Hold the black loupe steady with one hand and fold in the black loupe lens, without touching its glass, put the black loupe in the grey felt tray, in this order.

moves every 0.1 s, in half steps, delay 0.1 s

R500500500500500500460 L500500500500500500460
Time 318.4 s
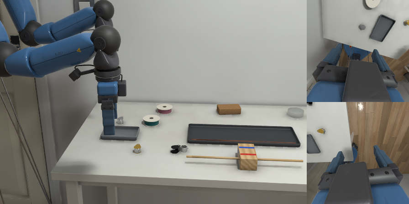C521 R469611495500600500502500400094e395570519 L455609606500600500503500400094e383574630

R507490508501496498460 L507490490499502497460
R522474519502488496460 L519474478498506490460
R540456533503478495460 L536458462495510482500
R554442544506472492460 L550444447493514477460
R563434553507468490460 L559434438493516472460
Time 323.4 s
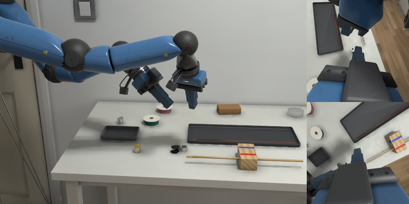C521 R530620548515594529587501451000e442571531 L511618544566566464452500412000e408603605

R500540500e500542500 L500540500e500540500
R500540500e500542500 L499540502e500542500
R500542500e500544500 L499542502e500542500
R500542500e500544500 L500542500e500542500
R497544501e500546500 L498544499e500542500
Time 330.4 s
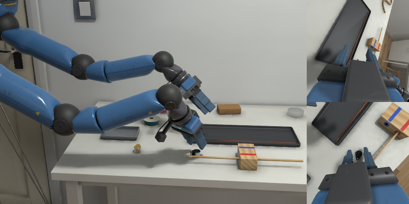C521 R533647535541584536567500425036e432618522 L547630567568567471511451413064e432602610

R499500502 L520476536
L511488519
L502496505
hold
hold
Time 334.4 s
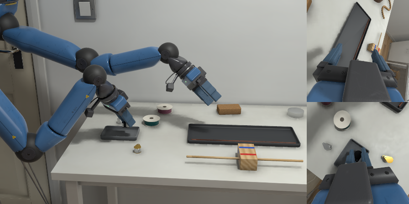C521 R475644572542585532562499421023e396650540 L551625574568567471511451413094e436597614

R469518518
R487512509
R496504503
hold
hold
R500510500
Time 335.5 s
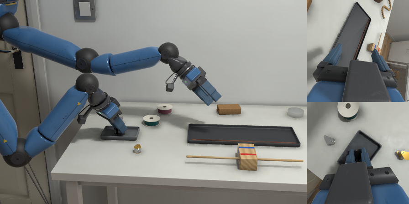C521 R469652576542585533562500421023e386654540 L551625574568567471511451413094e436598614

R500502500
hold
hold
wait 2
R500486500502500496500
R504470502504500493500
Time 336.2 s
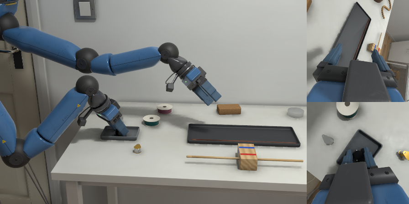C521 R469654575542585533562500421038e385654540 L551625574568567471511451413094e436598614

R509448504505500489500
R516428508505500485500
R526418510506500483500
R533420514506500483500
R533436514506500487500
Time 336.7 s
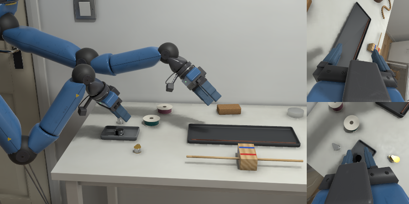C521 R473638577551578536562496421038e391652541 L551625574568567471511451413094e436598614

R526456510504500491500
R513476504
R504492502502500496500
hold
hold
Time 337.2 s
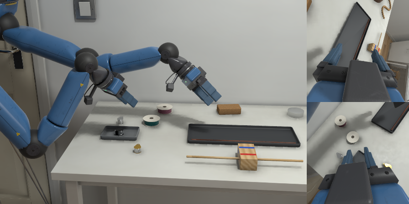C521 R478628579557572539561494421038e398648543 L551625574568567471511451413094e436598614

hold
hold
hold
hold
hold
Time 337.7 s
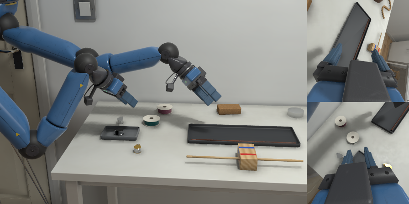C521 R478628579557572539561494421038e397649543 L551625574568567471511451413094e436598614

hold
hold
hold
hold
hold
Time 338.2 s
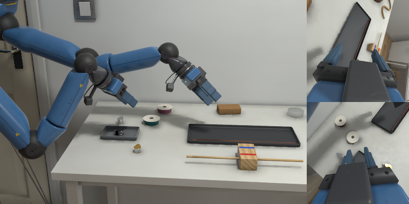C521 R478628579557572539561494421038e397649543 L551625574568567471511451413094e436598614

done
